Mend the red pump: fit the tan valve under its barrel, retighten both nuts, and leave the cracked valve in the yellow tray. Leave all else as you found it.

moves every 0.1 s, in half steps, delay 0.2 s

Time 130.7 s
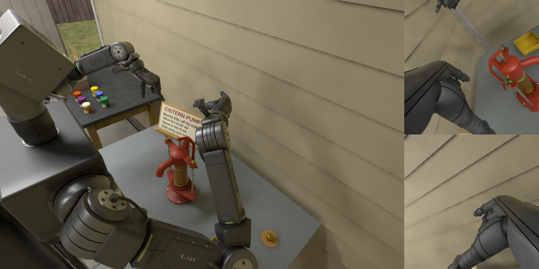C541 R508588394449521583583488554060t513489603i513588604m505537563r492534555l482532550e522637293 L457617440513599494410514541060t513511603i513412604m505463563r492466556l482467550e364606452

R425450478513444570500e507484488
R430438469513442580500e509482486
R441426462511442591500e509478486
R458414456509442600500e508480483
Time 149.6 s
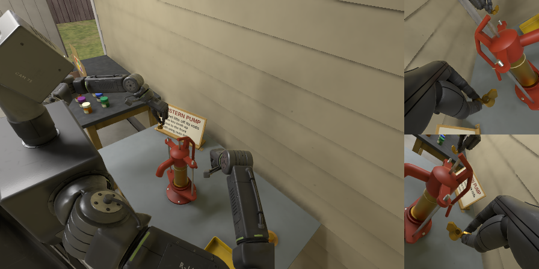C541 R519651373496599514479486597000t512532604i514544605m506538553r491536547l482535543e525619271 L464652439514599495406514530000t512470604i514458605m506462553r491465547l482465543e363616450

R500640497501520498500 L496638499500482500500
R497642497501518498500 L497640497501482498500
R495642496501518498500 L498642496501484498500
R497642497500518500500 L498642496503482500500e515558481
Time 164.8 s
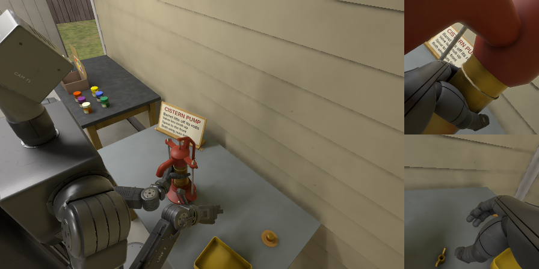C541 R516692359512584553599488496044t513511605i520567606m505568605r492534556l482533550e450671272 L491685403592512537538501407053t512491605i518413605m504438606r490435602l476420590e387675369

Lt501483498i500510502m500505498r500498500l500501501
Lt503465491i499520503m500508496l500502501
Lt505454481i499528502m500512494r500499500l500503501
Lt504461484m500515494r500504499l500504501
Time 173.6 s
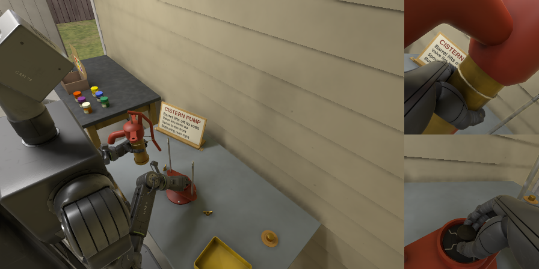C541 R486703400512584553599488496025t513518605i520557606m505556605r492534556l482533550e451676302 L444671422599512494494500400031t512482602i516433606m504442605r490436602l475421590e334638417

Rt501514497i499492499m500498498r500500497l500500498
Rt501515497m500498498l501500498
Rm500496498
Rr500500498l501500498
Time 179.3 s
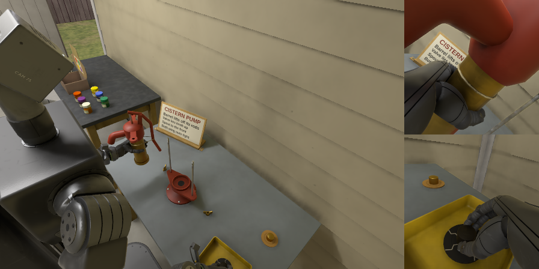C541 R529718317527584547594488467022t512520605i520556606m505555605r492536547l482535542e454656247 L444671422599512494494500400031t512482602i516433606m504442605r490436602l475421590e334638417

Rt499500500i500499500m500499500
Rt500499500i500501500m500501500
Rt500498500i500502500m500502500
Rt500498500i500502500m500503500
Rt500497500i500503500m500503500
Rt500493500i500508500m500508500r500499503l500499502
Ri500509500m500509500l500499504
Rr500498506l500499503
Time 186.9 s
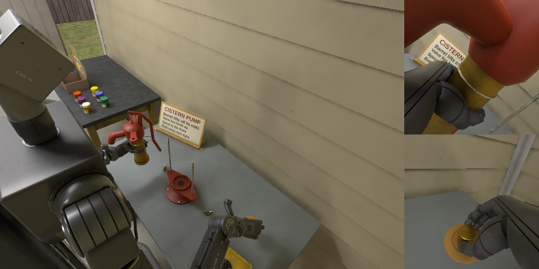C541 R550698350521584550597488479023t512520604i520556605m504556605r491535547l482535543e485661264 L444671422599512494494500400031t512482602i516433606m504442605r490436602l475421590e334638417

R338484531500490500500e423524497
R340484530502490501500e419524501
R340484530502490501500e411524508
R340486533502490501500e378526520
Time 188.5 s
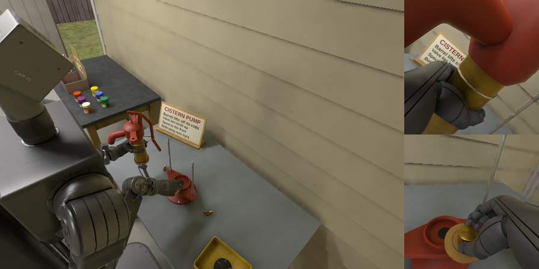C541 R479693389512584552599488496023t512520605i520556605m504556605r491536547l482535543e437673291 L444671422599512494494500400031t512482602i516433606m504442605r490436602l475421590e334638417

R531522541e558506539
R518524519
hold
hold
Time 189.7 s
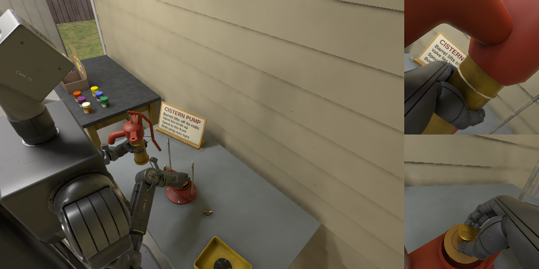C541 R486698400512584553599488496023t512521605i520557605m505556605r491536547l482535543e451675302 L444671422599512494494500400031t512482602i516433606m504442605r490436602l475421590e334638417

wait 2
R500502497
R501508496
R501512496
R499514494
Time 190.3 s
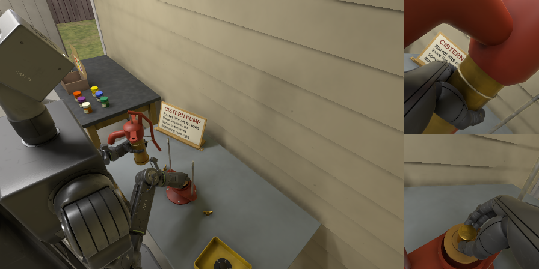C541 R486698400512584553599488496023t512521605i520557605m505556605r491536547l482535543e451675302 L444671422599512494494500400031t512482602i516433606m504442605r490436602l475421590e334638417

R499516494
R498516496
R500514497
R500512497
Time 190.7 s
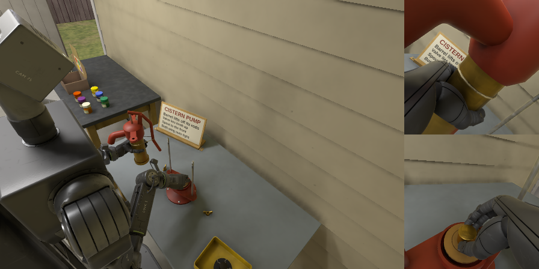C541 R486701400512584553599488496023t512521605i520557605m505556605r491536547l482535543e451675302 L444671422599512494494500400031t512482602i516433606m504442605r490436602l475421590e334638417

hold
hold
R498500496
hold
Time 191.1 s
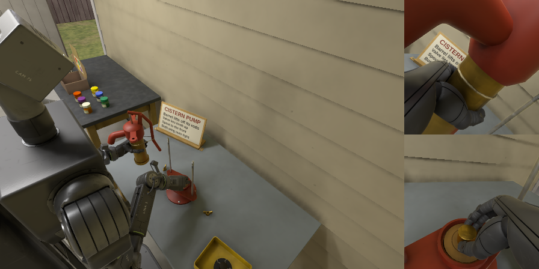C541 R486703400512584553599488496023t513521605i520557605m505556605r491536547l482535543e451675302 L444671422599512494494500400031t512482602i516433606m504442605r490436602l475421590e334638417

Rt500515496m500493498
hold
Rt500508498i500496499m500496499
Rt501500500i500499500m500499500
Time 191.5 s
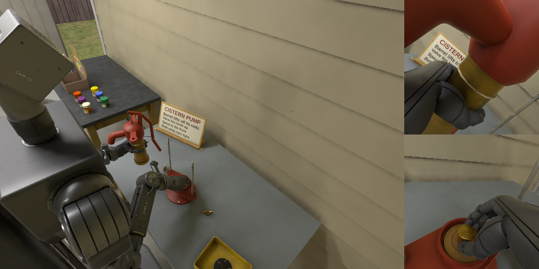C541 R486703400512584553599488496023t513521604i520557605m505556605r491536547l482535543e451675302 L444671422599512494494500400031t512482602i516433606m504442605r490436602l475421590e334638417

Rt500499500i500501500m500501500
Rt500499500i500502500m500502500
Rt500498500i500503500m500503500
Rt500498500i500503500m500503500
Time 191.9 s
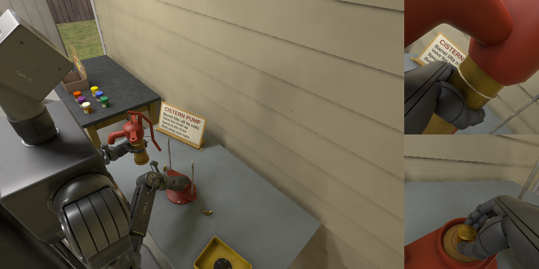C541 R486703400512584553599488496026t513519605i520558606m505557605r491536547l482535543e451675302 L444671422599512494494500400031t512482602i516433606m504442605r490436602l475421590e334638417

Rt500492500i500508500m500509500r500498502l500499503
Ri500508500m500509500r500499503
Rr500498506l500498505
Rr500500504
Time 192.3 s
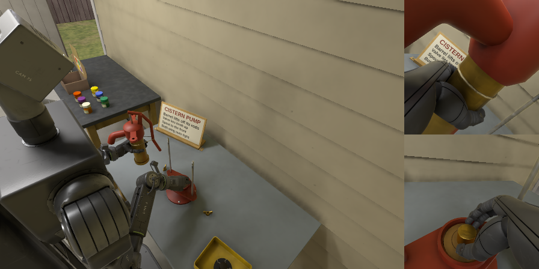C541 R486704400512584553599488496039t513513605i520565606m505565605r491535549l482534545e451675302 L444671422599512494494500400031t512482602i516433606m504442605r490436602l475421590e334638417

Rt499500500r500500502l500500502
Rr500500502l501500501
R501496496l501500501
Rl501500502
R501490496r500500502
R500478497l500500501
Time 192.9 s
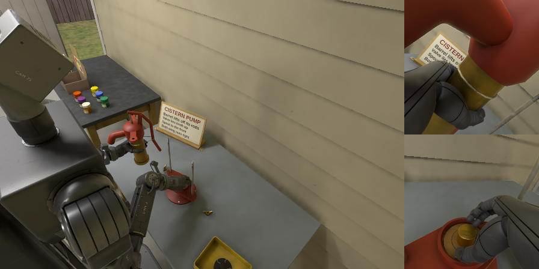C541 R486703400512584553599488496044t512511605i520568606m505568605r491534554l482533549e451675302 L444671422599512494494500400031t512482602i516433606m504442605r490436602l475421590e334638417

R496460492
R491442485e495500496
R476440463e470498476
R456456431e444492445
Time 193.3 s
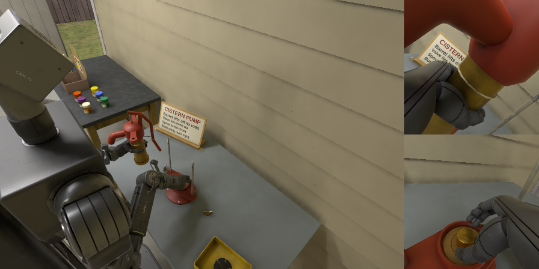C541 R486701400512584553599489496044t512511605i520568606m505568605r491534555l482533550e450675302 L444671422599512494494500400031t512482602i516433606m504442605r490436602l475421590e334638417

R453476403
R468488384
R503494376
R546498373
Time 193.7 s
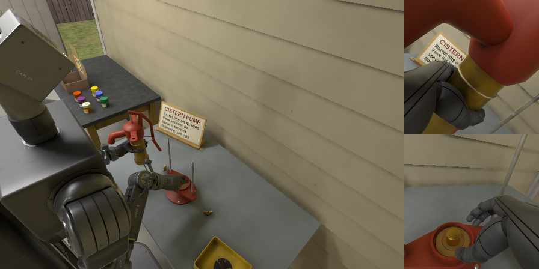C541 R481693391512584553599489496044t512511605i520568606m505568605r491534555l482533550e444675294 L444671422599512494494500400031t512482602i516433606m504442605r490436602l475421590e334638417

R569498386500498497500e521472391 L505494491501498506500
R571496409498492496500e532474410 L512494479501496506500
R559494437495480491500 L524492458501490506500
R548492459493464487500 L540492432502484507500
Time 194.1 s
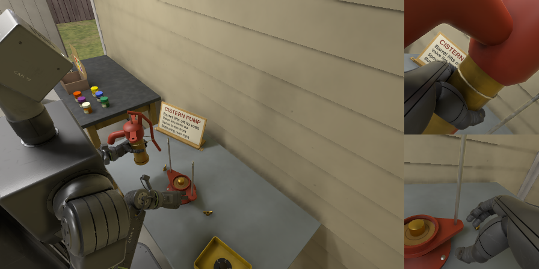C541 R486692369511584553599488497044t512511605i520568606m505568605r491534555l482533550e446670270 L444671422599512495495500400031t512482602i516433606m504442605r490436602l475421590e335639416

R540492473491454482500 L555492410502480507500
R536492481491448480500 L565492398502478510500
R533492485489446478500 L567492395502478510500
R529492490489446478500e617446453 L566492396501478508500
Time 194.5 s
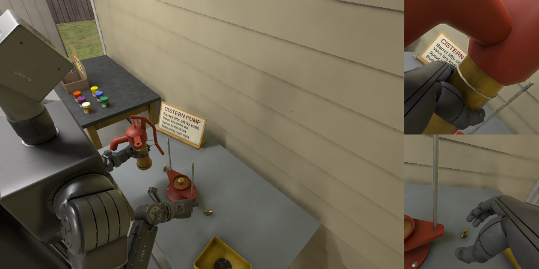C541 R494691363507586551597481518044t512511605i520568606m505568605r491534555l482533550e460665259 L451671412599514504504500400031t512482602i516433606m504442605r490436602l475421590e340655400

R526490493489444481500e618440462 L565492406501478508500
R525490495489446481500e615434469 L567492420501478508500
R524490496489446481500 L569492443499480507500
R523492498489446478500 L569492469499482504500
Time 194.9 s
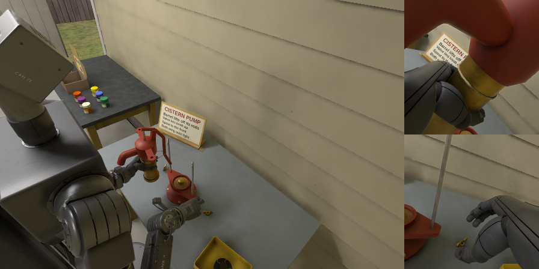C541 R499690361502588547583472548044t512511605i520568606m505568605r491534555l482533550e479656253 L463671396597517518518502402031t512482602i516433606m504442605r490436602l475421590e355668379

R521492499489444478500 L569492497499484504500
R520490501488444480500 L570494521499486504500
R520490501488444480500 L569494538497488503500
R520490501488446480500 L569494548497488503500
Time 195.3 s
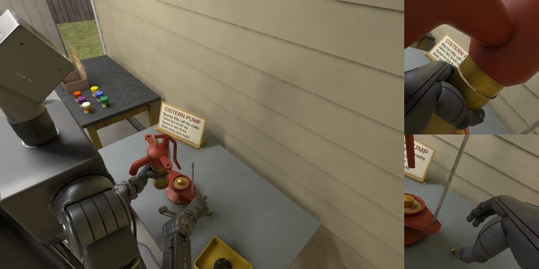C541 R503689361499591542563468570044t512511605i520568606m505568605r491534555l482533550e492647251 L473671391594518528528503404031t511482602i516433606m504442605r490436602l475420590e366672371

R520490501489446481500 L563496549497488503500
R520490501489446481500 L554502541497490503500
R520488501489444481500 L537512530497492503500
R518490499489444478500 L517524517
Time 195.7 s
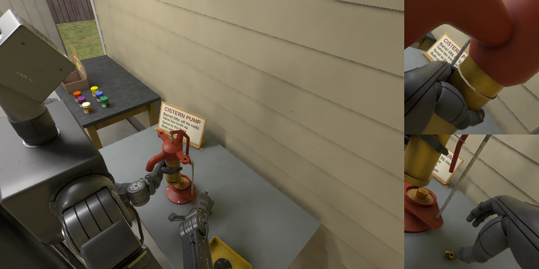C541 R507688361497594534530468590044t512511605i520568606m505568605r491534555l482533550e508633254 L487672399592518536536503407031t511482602i516433606m504442605r490436602l475420590e384675369

R517490498491456482500 L504524508
R508492499496472489500 L496514502
R501494498498488496500
hold
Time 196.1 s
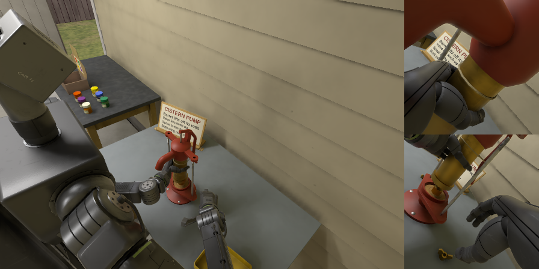C541 R511687361499596528499472596044t512511605i520568606m505568605r491534555l482533550e516623258 L492676403591518538538502408031t511482602i516433606m504442605r490436602l475420590e387675370

R496498499
L496494499
hold
hold
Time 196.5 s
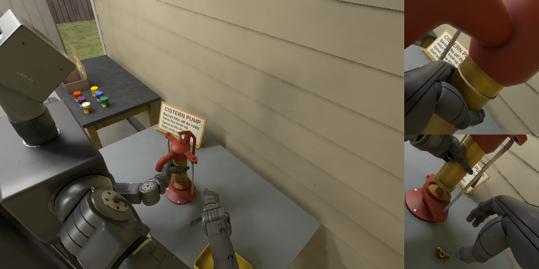C541 R511687361499596528496472596044t512511605i520568606m505568605r491534555l482533550e517622258 L491677403591518538538502408031t511482602i516433606m504442605r490436602l475420590e387675370

R494498501
R492498501
hold
R493498502
hold
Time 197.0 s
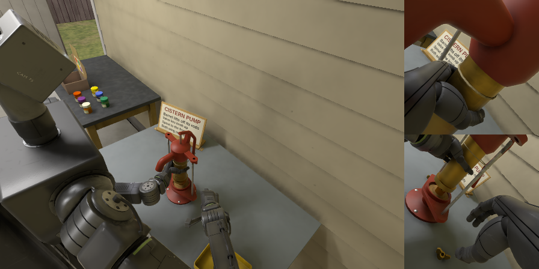C541 R511687361499596528496472596044t512511605i520568606m505568605r491534555l482533550e517622258 L491677403591518538538502408031t511482602i516433606m504442605r490436602l475420590e387675370

hold
hold
R496498499 L494494501500500500500
L494496501
L494500501498500499500
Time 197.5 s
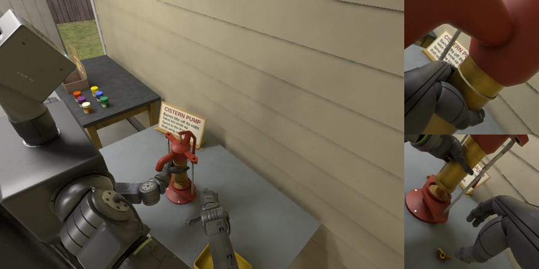C541 R511687361499596528496472596044t512511605i520568606m505568605r491534555l482533550e517623258 L491677403591518538538502408031t511482602i516433606m504442605r490436602l475420590e387675370

L494502501
L496504499
L496506499
L496508499
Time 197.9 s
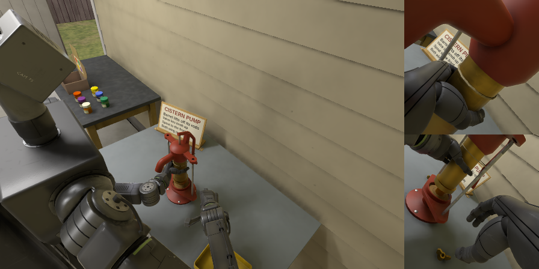C541 R511687361499596528496472596044t512511605i520568606m505568605r491534555l482533550e517623258 L491678403591516538538502408031t511482602i516433606m504442605r490436602l475420590e386675371

L496510499
L496510499
L496510499
L496510499
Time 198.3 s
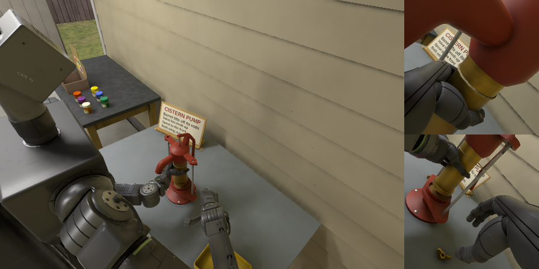C541 R511687361499596528496472596044t512511605i520568606m505568605r491534555l482533550e517623258 L491681403591516538538502408031t511482602i516433606m504442605r490436602l475420590e387675371

L496510499
L496510499
L496510499
L496506499
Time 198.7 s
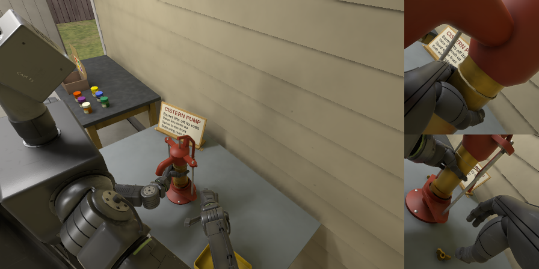C541 R511687361499596528496472596044t512511605i520568606m505568605r491534555l482533550e517623258 L491684403591516538538502408031t511482602i516433606m504442605r490436602l475420590e387675371

hold
hold
hold
L497500497498500499500t502479494i501507500m500507498r500503500l501501501
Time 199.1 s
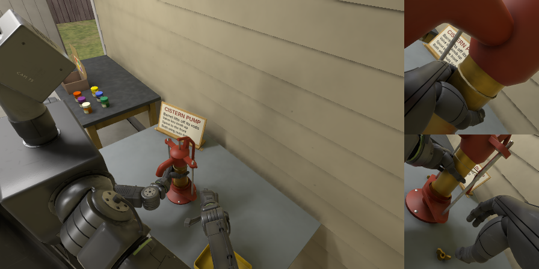C541 R511687361499596528496472596044t512511605i520568606m505568605r491534555l482533550e517623258 L491685403591516538538502408031t512482602i516433606m504442605r490436602l475421590e387675372

Lt499500500i500501500m500501500r500499500l500499500
Lt500501500i500499500m500499500
Lt500501500i500498500m500498500r500498500l500498499
Li500498500m500498500r500497500l500498499
Lt501500500i500498500m500497500r500497500l500497499
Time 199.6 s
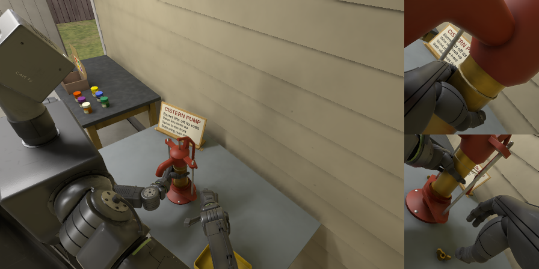C541 R511687361499596528496472596044t512511605i520568606m505568605r491534555l482533550e517623259 L491685403591515538538501408037t511486603i516432606m504441606r490435602l475420590e387675372

Lt501507501i501492500m500487499r500492500l501494497
Lt501516501i501485499m500481499r500487500l501491495
Lt501523500i502480497m500479499r500486500l501494497
Lt500519499i501487498m500481500r500486500
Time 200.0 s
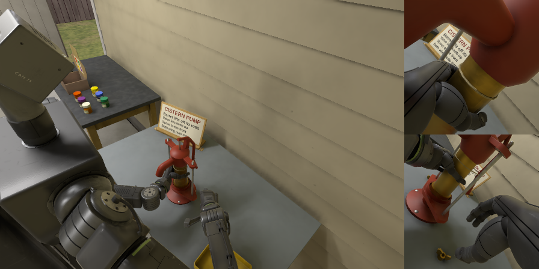C541 R511687361499596528496472596044t512511605i520568606m505568605r491534555l482533550e517623259 L491685403591516538538501408047t512489603i516426606m504433606r490429602l476416588e387675371

Lt500511499
Li500500501r500493500
Lr500496500
hold
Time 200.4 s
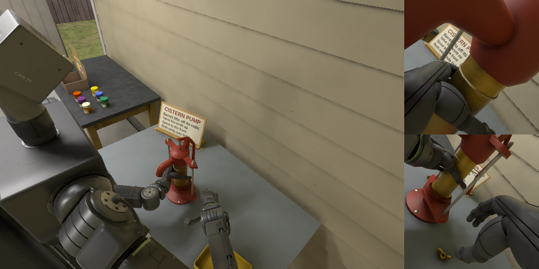C541 R511687361499596528496472596044t512511605i520568606m505568605r491534555l482533550e517623259 L491685403591516538538501408081t512511603i517409604m504411606r490413602l476411585e387675371

Ll500501500
hold
hold
hold
hold
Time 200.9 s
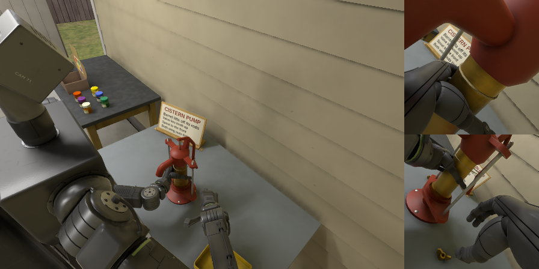C541 R511687361499596528496472596044t512511605i520568606m505568605r491534555l482533550e517623259 L491685403591516538538501408081t512511603i517411604m504411605r490410602l476413585e387675371

hold
L496498499
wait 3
L496498499
hold
L494498501
hold
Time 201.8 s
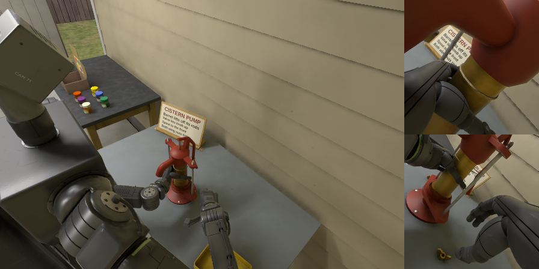C541 R511687361499596528496472596044t512511605i520568606m505568605r491534555l482533550e517623259 L491685403591516538538501408081t512511603i517411604m504411605r490410602l476413585e387675371

L490498497
L476498491e483500502
L458496482e464498499
L438496475e447496496
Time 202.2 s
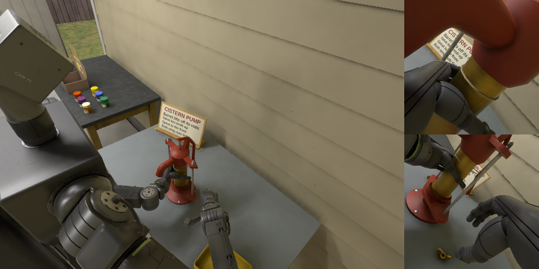C541 R511687361499596528496472596044t512511605i520568606m505568605r491534555l482533550e517623259 L490685402591516538538501408081t512511603i517411604m504411605r490410602l476413585e385675371

L417496466e428490491
L399494457e412484488
L409494460e421482490
L439494474
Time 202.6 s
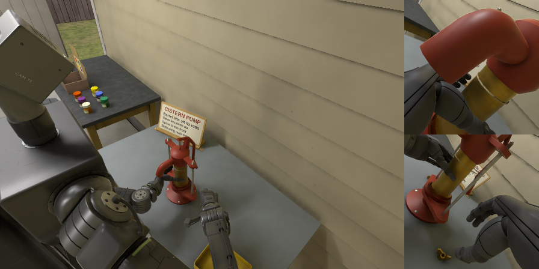C541 R511687361499596528496472596044t512511605i520568606m505568605r491534555l482533550e517623259 L482685399591516538538501408081t512511603i517411604m504411605r490410602l476412585e378674371

hold
hold
hold
hold
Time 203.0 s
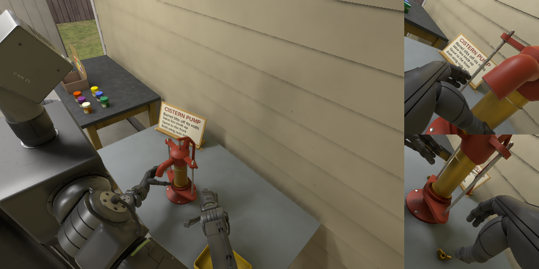C541 R510687361499596528496472596044t512511605i520568606m505568605r491534555l482533550e517623259 L470684394591516538538501408081t512511603i517411604m504411605r490410602l476412585e367672369

hold
hold
L497500503
L498500506
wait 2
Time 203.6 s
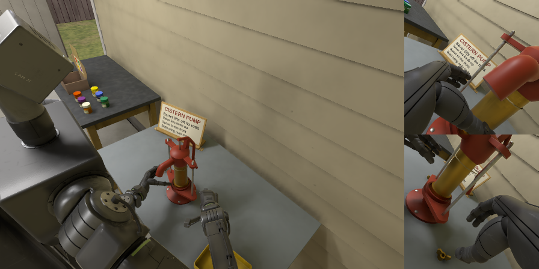C541 R511687361499596528496472596044t512511605i520568606m505568605r491534555l482533550e517623259 L470684394591516538538501408081t512511603i517411604m504411605r490410602l476412585e367672370

hold
L497500500
Ll501502501
Li499500500m500512500r500505501
Li497500500m500534491r500526498l501513505
Li496500500m501548471r501551479l504540500
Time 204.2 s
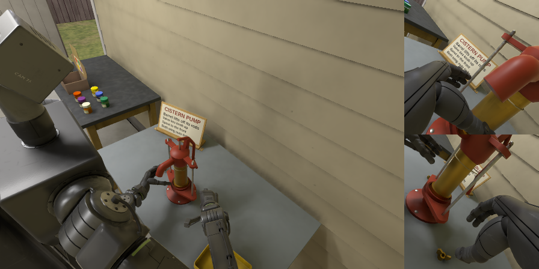C541 R511687361499596528496472596044t512511605i520568606m505568605r491534555l482533550e517623259 L470684394591516538538501408081t512511603i517411604m504411605r490410602l476413586e367672370

Lm502540460r502550458l506552479
Lm502520467r502530459l505540461
Lr501507473l502517466
Lm500501494r500500491
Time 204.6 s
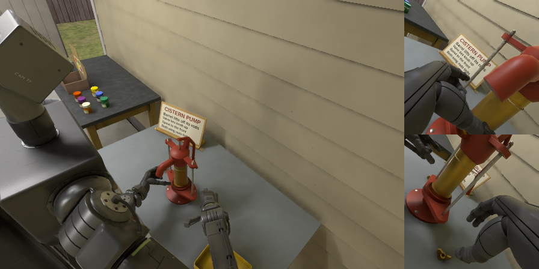C541 R511687361499596528496472596044t512511605i520568606m505568605r491534555l482533550e517623259 L470684394591516538538501408063t512511603i513410604m505461574r491464575l481461579e367672370

Lr500500498l500499495
Rt500499500 Lr500500498l500499497
Rt500495501i498505501m500493498 Lm500500499
Rt500488501i496513501m499478485 Lr500500498
Rt500482499i495518499m500471469 Lr500500498
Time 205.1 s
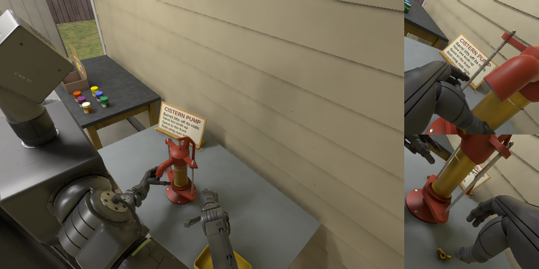C541 R511687361499596528496472596044t512511605i520568606m505568605r491534555l482533550e517623259 L470684394591516538538501408061t513511603i513411604m505463563r491467558l482467551e367672370

Rt501483498i495515497m500477464 Lr500500499
Rm501490472
Rm501497486
Ri499503499m500499494
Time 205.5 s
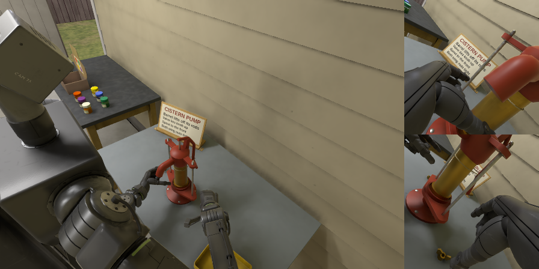C541 R511687361499596528496472596057t513492604i514586605m505538572r491534555l482533550e517623259 L470684394591516538538501408061t513511603i513411604m505463562r492466556l482467550e367672370

Rm500500498
hold
hold
hold
